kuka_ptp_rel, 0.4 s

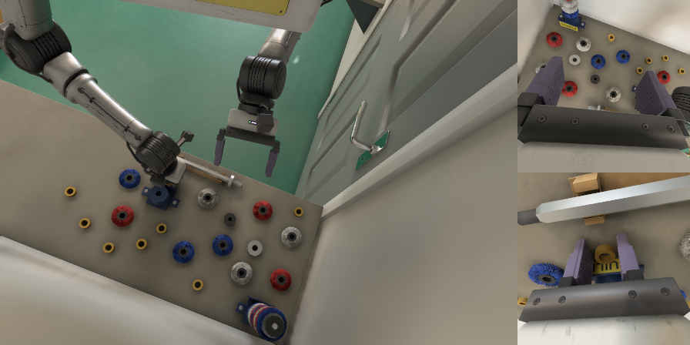R joints -5 26 -58 102 9 -77 74, 191 -108 16, 0 0 -100, 26 97 0, 34. L joints -50 -2 -29 138 139 37 21, 223 81 267, 83 -8 -55, -9 -100 0, 94. Torso joints 562. Base. Camera 459 55 841, -36 9 -93, -9 99 13

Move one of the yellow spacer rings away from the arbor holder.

R: PTP_REL {A1 0.08, A2 -0.12, A3 -0.07, A4 -0.46, A5 -0.03, A6 0.30, A7 -0.25}
R: GRIP(29.7)
